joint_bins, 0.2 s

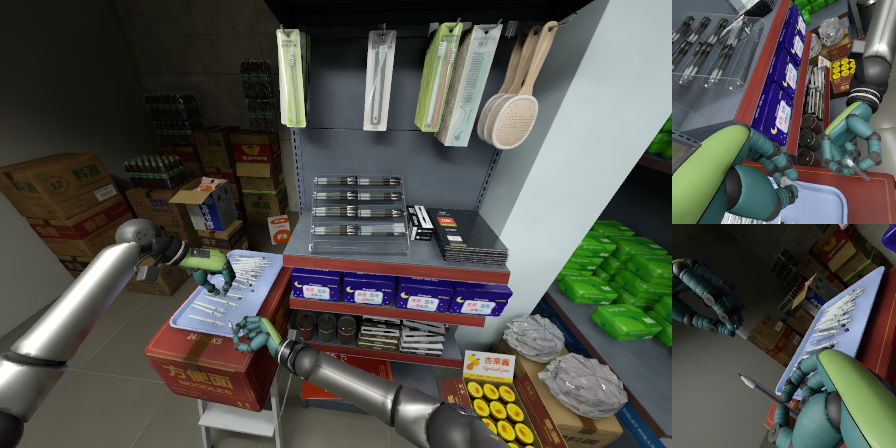R joints 41 -3 -80 58 23 16 107, 480 307 892, -27 96 0, 96 27 1, 0, tips 19 36 106, 19 55 108, 7 45 63, -10 43 56, -22 41 51. L joints 36 50 -16 93 83 -88 -41, 538 338 1002, 0 0 -100, -50 87 0, 1, tips 15 -38 124, 23 -54 125, 6 -54 125, -10 -43 56, -22 -42 51. Camera 139 6 1473, 84 6 -54, 7 -100 0

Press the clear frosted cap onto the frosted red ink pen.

129 120 127 117 128 131 128 1 128 128 128 128 128 128 128 128 128 128 128 128 128 128 128 111 136 136 153 132 132 142 1 128 128 128 128 128 128 128 128 128 128 128 128 128 128 128
